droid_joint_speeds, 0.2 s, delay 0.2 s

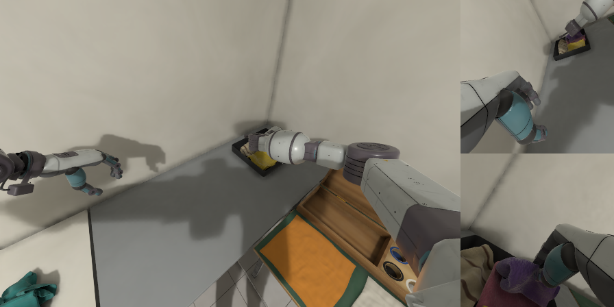R joints 82 38 -90 72 4 -93 112, 876 -446 920, 28 -53 -80, 37 -71 60, 2, tips 14 46 153, 27 65 154, 5 71 156. L joints 96 88 -85 129 78 -46 12, 541 337 1099, 7 -4 -100, -84 53 -8, 49, tips 21 -23 153, 30 -92 155, 6 -92 154. Torso joints 531. Base. Head -10 42. Camera 157 -15 1514, 73 -13 -67, -17 -98 0

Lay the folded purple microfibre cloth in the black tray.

[-0.04, -0.03, -0.02, 0.06, -0.02, -0.09, 0.06, 1.00, 0.000, 0.000, 0.000, 0.000, 0.000, 0.000, 0.000, 0.000, 0.000, 0.01, 0.01, 0.01, 0.01, 0.00, -0.01, 0.00, 0.59, 0.000, 0.000, 0.000, 0.000, 0.000, 0.000, 0.000, 0.000, 0.000, -0.003, 0.000, 0.000, 0.00, 0.00, 0.00]
